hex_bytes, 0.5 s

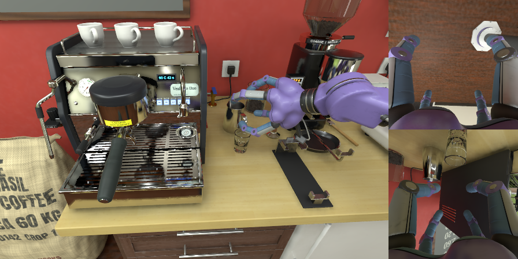R 167 316 573, -58 45 68, -77 -57 -28, 91, tips 0 -55 179, 55 0 179, 0 55 179, -55 0 179. L -270 210 -405, 0 100 0, 63 0 78, 195, tips 0 110 179, 110 0 179, 0 -110 179, -110 0 179. Camera 1410, 0 57 82, 100 0 0

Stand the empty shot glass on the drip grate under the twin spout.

8517A4901AA1C19686884800800800800800800800800800800800800801800800800800800000800800800800800800800800800800800800
